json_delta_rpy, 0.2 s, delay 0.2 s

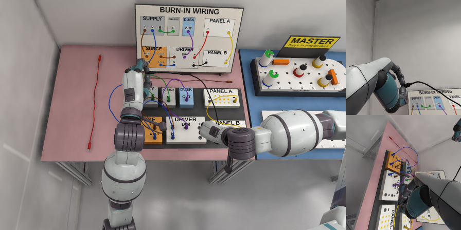R 504 -141 220, 20 -45 -87, 74 66 -17, 0, tips 21 46 152, 33 62 154, 9 70 154. L 716 92 436, 72 -48 -51, -64 -16 -75, 0, tips 25 -44 133, 30 -69 135, 9 -56 79. Base. Camera 216 198 1201, 38 -18 -91, -28 -96 7

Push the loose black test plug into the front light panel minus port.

{"right": {"position": {"x": 6.0, "y": -13.1, "z": -36.4}}, "left": {"position": {"x": -8.4, "y": -18.8, "z": -14.3}, "rotation": {"roll": -0.3, "pitch": -0.9, "yaw": 0.5}}}
